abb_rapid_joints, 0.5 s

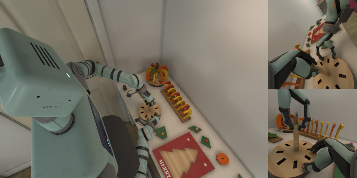R joints 7 -1 -53 78 -14 -36 92, 336 138 34, 7 62 -78, 99 2 11, 42, tips 13 13 104, 18 66 105, 3 67 105. L joints 11 54 -39 115 67 -57 6, 345 200 113, 0 1 -100, -60 80 1, 11, tips 13 -27 104, 20 -51 104, 5 -52 105. Torso joints 416. Base. Camera 132 -233 936, 17 57 -80, 91 -41 -10
T_ROB_R: MoveAbsJ [7.3,-1.1,-53.3,77.6,-14.4,-35.8,91.6], vmax, fine, tool0;
T_ROB_R: g_MoveTo 41.7;
T_ROB_R: Set_thumb [12.9,12.6,104.2];
T_ROB_R: Set_index [17.6,66.4,105.0];
T_ROB_R: Set_middle [3.0,67.3,105.0];
T_ROB_L: MoveAbsJ [11.3,54.0,-39.1,115.0,67.3,-57.0,6.3], vmax, fine, tool0;
T_ROB_L: g_MoveTo 11.3;
T_ROB_L: Set_thumb [13.1,-27.4,104.0];
T_ROB_L: Set_index [20.0,-50.6,104.3];
T_ROB_L: Set_middle [5.4,-52.0,105.0];
Set_torso [416.1];
Set_base [0.0,0.0,0.0];

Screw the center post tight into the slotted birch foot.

T_ROB_R: MoveAbsJ [7.3,-1.4,-53.1,76.5,-15.3,-35.2,91.8], vmax, fine, tool0;
T_ROB_R: g_MoveTo 44.4;
T_ROB_R: Set_thumb [7.0,9.8,104.2];
T_ROB_R: Set_middle [2.7,66.8,105.7];
T_ROB_L: MoveAbsJ [34.5,50.9,-53.2,91.9,122.6,-87.3,-62.5], vmax, fine, tool0;
T_ROB_L: g_MoveTo 0.0;
T_ROB_L: Set_thumb [13.1,-38.3,101.0];
T_ROB_L: Set_index [18.9,-47.2,103.3];
T_ROB_L: Set_middle [5.3,-46.6,103.1];
Set_torso [414.8];
Set_base [0.1,0.0,0.0];
